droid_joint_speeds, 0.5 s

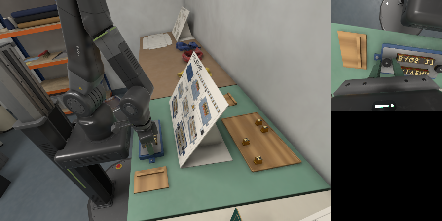R joints 21 31 128 0 20 146, 278 -156 40, 0 0 -100, -22 97 0, 31. Torso joints 444. Base. Camera 370 -568 541, -1 78 -62, 98 -10 -14

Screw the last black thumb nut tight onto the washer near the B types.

[0.00, 0.00, 0.00, 0.01, 0.00, -2.16, 0.72, 0.000, 0.000, 0.000, 0.000]
